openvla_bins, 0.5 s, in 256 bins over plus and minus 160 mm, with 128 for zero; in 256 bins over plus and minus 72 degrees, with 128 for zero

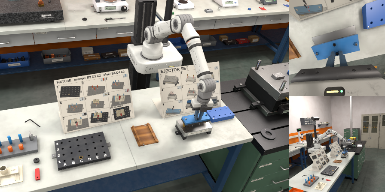R 301 119 1532, -8 77 63, 98 -4 18, 15. Base. Camera 1150, 8 -77 -63

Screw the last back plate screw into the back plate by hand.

128 128 128 128 128 128 18 128 128 128
